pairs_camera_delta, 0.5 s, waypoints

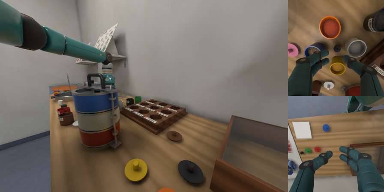R 340 -5 -189, 0 97 24, -66 -18 73, 17, tips 0 -17 145, 12 17 147, -12 16 147. L -220 15 597, -3 98 22, 98 7 -21, 34, tips 0 26 146, 12 -26 147, -12 -25 147. Base. Head 46 14. Camera 231, 0 -97 -25

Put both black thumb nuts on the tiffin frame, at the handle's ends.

R: grip=+1 thumb thumb_x=+0 thumb_y=+0 thumb_z=+0 index index_x=+0 index_y=+1 index_z=+0 middle middle_x=+0 middle_y=+0 middle_z=+0 | L: position x=+6 y=+12 z=+7 rotation rx=+0.6 ry=+28.8 rz=+6.1 thumb thumb_x=+0 thumb_y=+0 thumb_z=+0 index index_x=+0 index_y=+1 index_z=-1 middle middle_x=+0 middle_y=-1 middle_z=+0 | head pan=-0.1 tilt=+0.0
